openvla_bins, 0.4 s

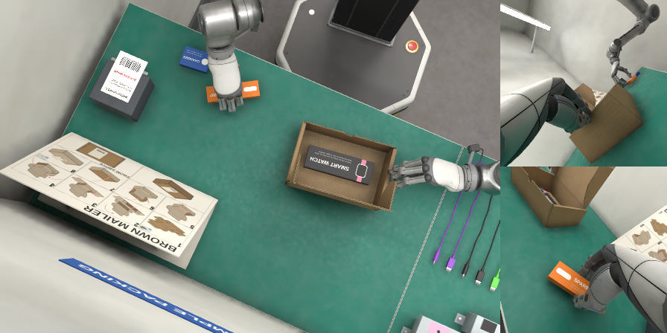R -43 -192 1419, 0 14 99, 14 98 -14, 37, tips 14 22 134, 25 75 136, 7 76 135, -11 75 131. L 354 23 1341, -80 21 56, 60 30 74, 0, tips 18 -48 133, 25 -62 137, 7 -57 135, -11 -52 132. Base. Camera 1414, 0 -14 -99

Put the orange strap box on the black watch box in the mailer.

135 139 88 148 141 150 56 128 128 128 128 128 128 128 128 128 128 128 128 128 128 128 128 128 128 0 128 128 128 128 128 128 128 128 128 128 128 128 128 128 128
